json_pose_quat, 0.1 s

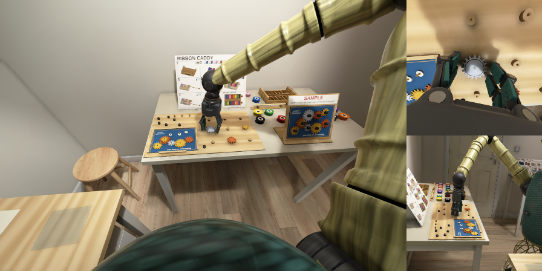R 651 -153 832, -1 0 -100, -46 -89 1, 65. Camera 131 -16 1300, 70 -13 -70, -19 -98 0
{"arm": {"position": [0.651, -0.153, 0.832], "rotation": [0.003, 0.972, -0.234, -0.002], "gripper": 0.065}}

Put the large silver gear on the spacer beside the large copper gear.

{"arm": {"gripper": 0.044}}
